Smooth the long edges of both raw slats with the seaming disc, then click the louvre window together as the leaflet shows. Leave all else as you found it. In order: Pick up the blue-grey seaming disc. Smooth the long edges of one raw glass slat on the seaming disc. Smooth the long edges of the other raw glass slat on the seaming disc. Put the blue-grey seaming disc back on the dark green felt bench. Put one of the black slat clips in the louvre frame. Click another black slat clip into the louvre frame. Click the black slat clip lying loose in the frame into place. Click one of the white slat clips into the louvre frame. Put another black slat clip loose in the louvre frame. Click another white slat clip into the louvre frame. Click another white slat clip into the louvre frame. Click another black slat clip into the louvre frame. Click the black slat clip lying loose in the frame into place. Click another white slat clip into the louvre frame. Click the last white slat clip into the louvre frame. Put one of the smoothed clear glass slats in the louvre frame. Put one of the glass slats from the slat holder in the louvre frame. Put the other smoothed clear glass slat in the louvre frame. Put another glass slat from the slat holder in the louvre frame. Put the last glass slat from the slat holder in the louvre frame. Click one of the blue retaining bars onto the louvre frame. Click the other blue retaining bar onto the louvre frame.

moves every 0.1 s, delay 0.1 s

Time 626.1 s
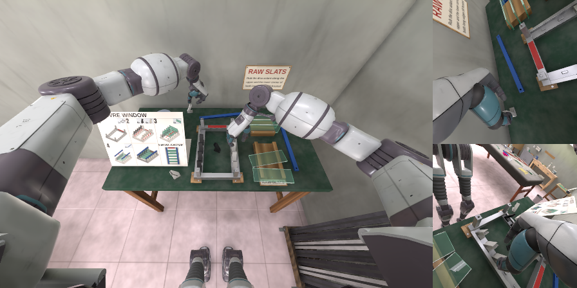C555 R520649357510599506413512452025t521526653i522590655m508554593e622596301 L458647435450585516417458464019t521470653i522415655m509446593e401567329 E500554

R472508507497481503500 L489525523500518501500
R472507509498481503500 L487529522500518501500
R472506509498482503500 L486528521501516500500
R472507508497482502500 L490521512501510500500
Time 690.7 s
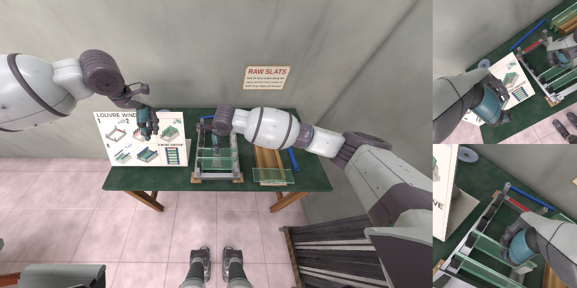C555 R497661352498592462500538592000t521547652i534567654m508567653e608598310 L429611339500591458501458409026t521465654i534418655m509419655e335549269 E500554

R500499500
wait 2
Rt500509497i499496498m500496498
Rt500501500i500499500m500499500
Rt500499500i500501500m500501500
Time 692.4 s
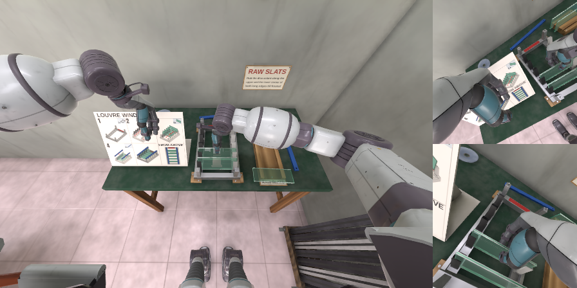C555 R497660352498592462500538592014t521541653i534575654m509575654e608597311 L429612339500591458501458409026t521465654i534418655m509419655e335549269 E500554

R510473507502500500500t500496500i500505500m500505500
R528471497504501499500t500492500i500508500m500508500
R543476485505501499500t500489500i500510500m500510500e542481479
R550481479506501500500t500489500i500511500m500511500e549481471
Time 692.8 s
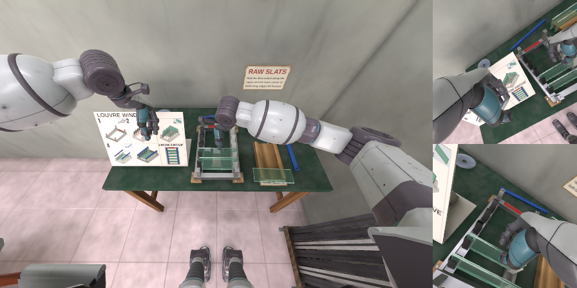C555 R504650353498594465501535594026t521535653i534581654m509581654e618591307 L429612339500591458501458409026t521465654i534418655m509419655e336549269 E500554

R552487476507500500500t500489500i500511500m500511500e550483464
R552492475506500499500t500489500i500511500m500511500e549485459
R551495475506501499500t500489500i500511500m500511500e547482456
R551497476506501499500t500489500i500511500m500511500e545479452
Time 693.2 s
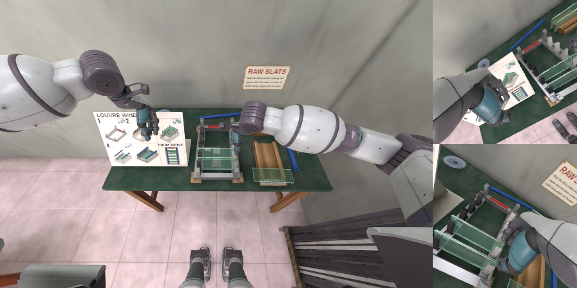C555 R525645344498597475501525597053t521521653i534595654m509595654e638584291 L429611339500591458501458409026t521465654i534418655m509419655e335549269 E500554

R552502474506501499500t500489500i500511500m500511500e543479448
R553505475507501499500t500488500i500511500m500511500e541477445
R551512475506501499500t501490500i500509500m500509500e537476444
R549517477507501499500
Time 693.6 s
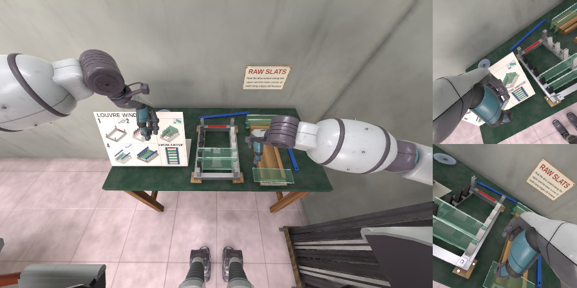C555 R544645335498599484503517599078t521509653i534608654m509608654e651577275 L429612339500591458501458409026t521465654i534418655m509419655e335549269 E500554

R547523478507500499500
R545530477506500499500t500499500
R540535481506501499500
R534540484506501500500
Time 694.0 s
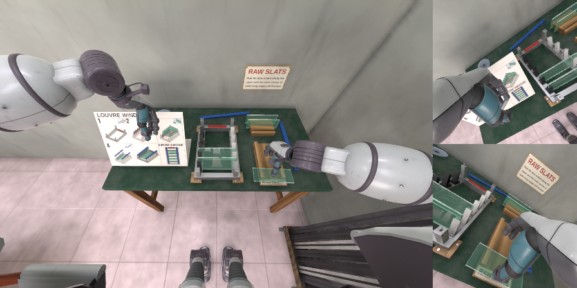C555 R565656326500600494503506600090t522503653i534613654m509613654e664567250 L429612339500591458501458409026t521465654i534418655m509419655e335549269 E500554

R524535488504501500500
R512518494
R503505499501500500500
hold
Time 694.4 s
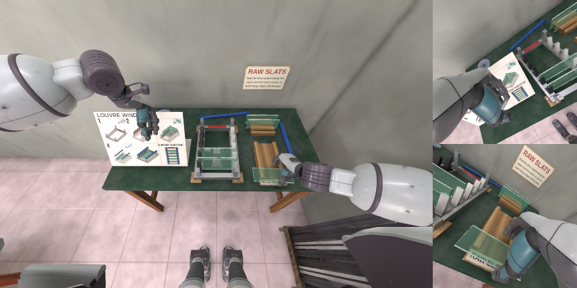C555 R573667322500600499504501600090t521503653i534613654m509613654e665566245 L429611339500591458501458409026t521465654i534418655m509419655e335549269 E500554

hold
L500500500
hold
hold
hold
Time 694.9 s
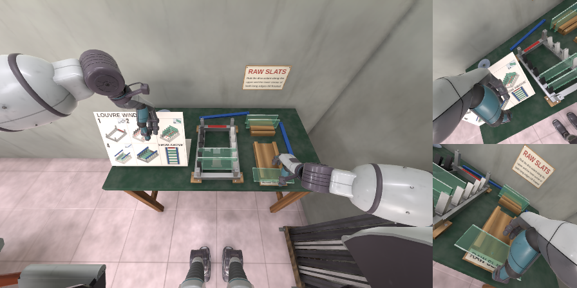C555 R573667322500600499504501600090t521503653i534613654m509613654e666566244 L429612339500591458501458409026t521465654i534418655m509419655e335549269 E500554

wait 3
R500506501
R500513501
R500519500
R501520501
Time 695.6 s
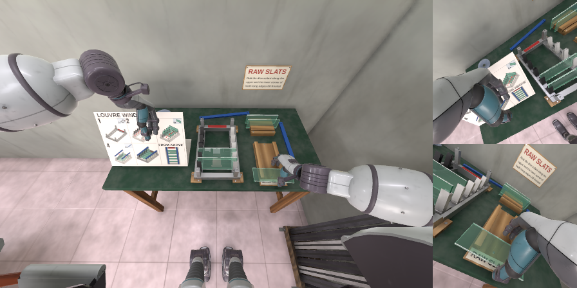C555 R574671323500600499504501600090t521503653i534613654m509613654e665568245 L429612339500591458501458409026t521465654i534418655m509419655e335549269 E500554

R500514500
hold
hold
hold
R500499498t500501500i499498500m500498500
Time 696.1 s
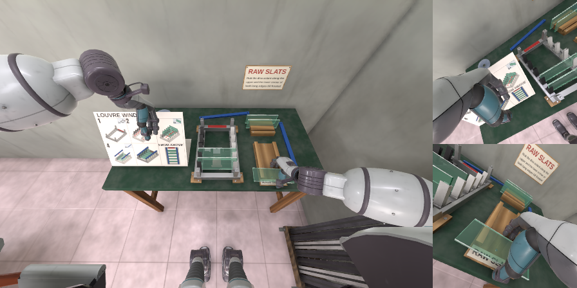C555 R574675323500600499504501600090t521503653i534613654m509613654e664570246 L429611339500591458501458409026t521465654i534418655m509419655e335549269 E500554

R500498497t500505500i499494500m500495500
Ri500494500m500495500
Rt500504500i500494500m500495500
Rt500504500i500499500m500495500
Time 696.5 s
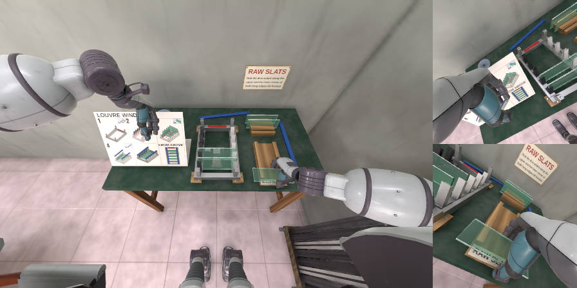C555 R574674322500600499504501600081t522507653i534608654m509608654e664570245 L429612339500591458501458409026t521465654i534418655m509419655e335549269 E500554

Rt500504500m500495500
Rt500504500m500495500
Rt500504500m500501500
Rt500499500i500499500m500499500
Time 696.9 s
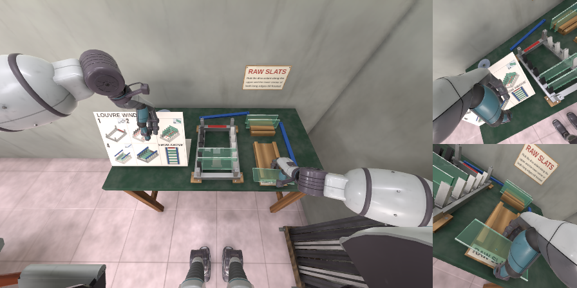C555 R573674322500600499504501600075t522511653i533607654m509605654e664570245 L429612339500591458501458409026t521465654i534418655m509419655e335549269 E500554

Rt500507500i500495500m500496499
Rt500515499i500491500m500491499
Rt501522498i499490500m500489498
R499497501501500500500 L503499502
R495479504505499499500t501522497i499489499m499487498e502492501 L516496513501500500500
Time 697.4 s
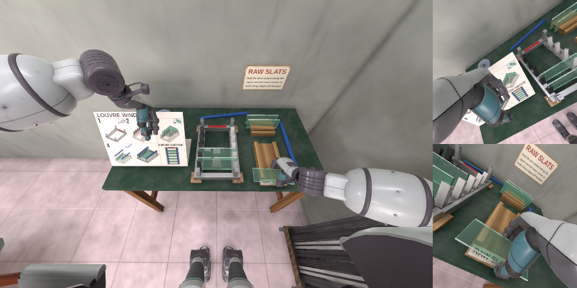C555 R573674322500600500504500600070t522513653i533604655m509603654e664570245 L429611339500591458501458409026t521465654i534418655m509419655e335549270 E500554

R489460510510499499500 L531492526502500500500
R481454518515499499500t501522498 L540490533503500500500
R475461524518499499500m500488498 L541490535504500500500
R469469529519499500500 L541490534504500501500e530499544
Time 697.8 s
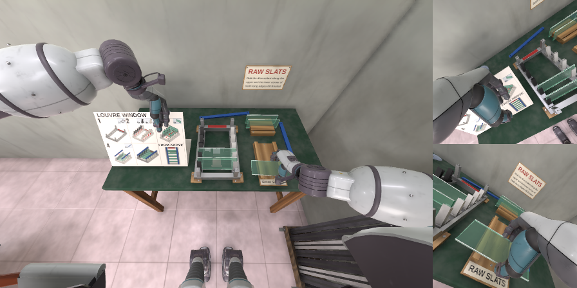C555 R567658329501598518502481598070t522513653i533603654m509602654e664569247 L443608351500592461501461408026t521465654i534418655m509419655e344550286 E500554

R467473532520500500500 L540489533505500500500e531497541
R465476533520500499500 L540489533505500500500
R465479534520499499500 L540491533504500500500
R465479535521499499500e478535527 L541490533504500500500
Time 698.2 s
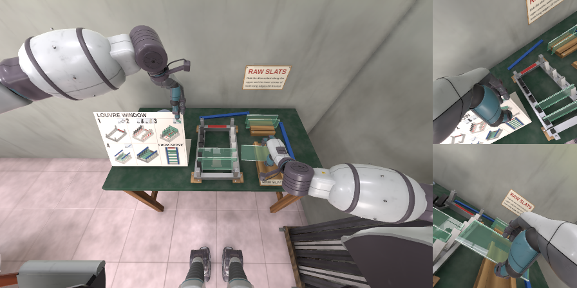C555 R555649341502591541502459591070t522513653i533603654m509602654e659579254 L457604363499594466501466406026t521465654i534418655m509419655e354549299 E500554

R466480535521499500500e476534527 L540490533505500500500
R465480534521499500500e473533526 L540490533505500500500
R465481534520499500500e471533525 L540490532504500500500
R465480535521499499500e470531526 L540488533505500499500
